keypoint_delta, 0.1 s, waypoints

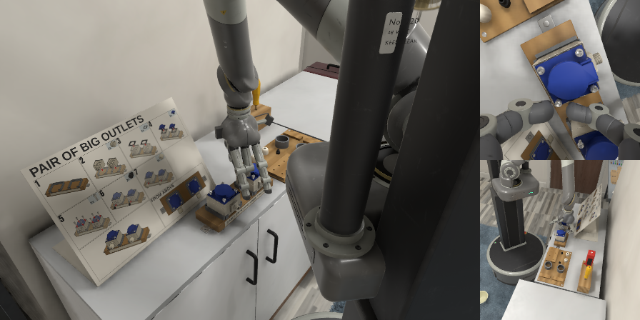R -6 585 775, 0 100 0, 39 0 -92, 13, tips 0 -20 158, 30 119 162, 0 17 160, -30 117 164. Base. Camera 674, 0 58 81, 100 1 0

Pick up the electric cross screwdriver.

R501500500496499504499499496t500499500i500505496m500500500r500507494 B500500501
